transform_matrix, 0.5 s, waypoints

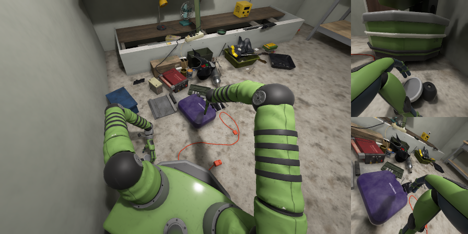R 717 79 347, 0 0 -100, 100 0 0, 118, tips 15 -28 141, 23 110 144, 6 110 144. L 263 396 36, -58 8 -81, 37 91 -18, 104, tips 15 19 143, 23 -100 143, 6 -101 144. Camera 38 32 1129, 52 24 -82, 42 -91 0
right matrix: -0.001 1.000 -0.002 0.717 1.000 0.001 -0.002 0.079 -0.002 -0.002 -1.000 0.347; gripper: 0.118; thumb: 0.015 -0.028 0.141; index: 0.023 0.110 0.144; middle: 0.006 0.110 0.144
left matrix: -0.720 0.375 -0.584 0.263 0.405 0.910 0.084 0.396 0.563 -0.176 -0.807 0.036; gripper: 0.104; thumb: 0.015 0.019 0.143; index: 0.023 -0.100 0.143; middle: 0.006 -0.101 0.144

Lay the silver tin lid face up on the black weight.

right matrix: -0.001 1.000 -0.001 0.717 1.000 0.001 -0.001 0.079 -0.001 -0.001 -1.000 0.347
left matrix: -0.731 0.358 -0.582 0.251 0.390 0.918 0.074 0.395 0.560 -0.173 -0.810 0.022; gripper: 0.105
